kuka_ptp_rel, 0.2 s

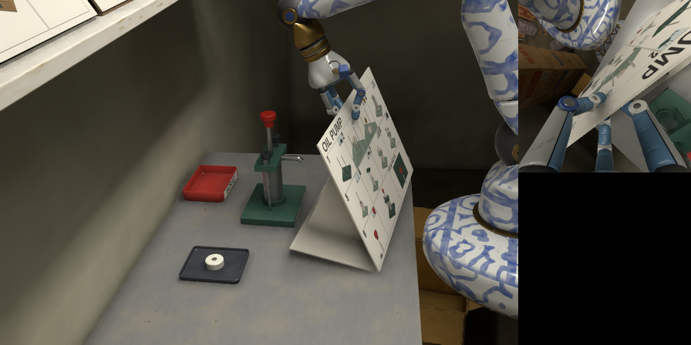R joints 0 18 1 92 -5 97 -11, 404 -20 259, -44 -9 -90, 87 19 -44, 0, tips 0 -6 144, 0 7 144, -9 6 141. Torso joints 506. Base. Camera 116 1060 721, 38 -80 -47, -92 -40 -8

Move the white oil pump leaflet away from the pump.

PTP_REL {A1 -0.08, A2 0.13, A3 0.03, A4 -0.11, A5 -0.04, A6 0.23, A7 0.08}
GRIP(37.8)
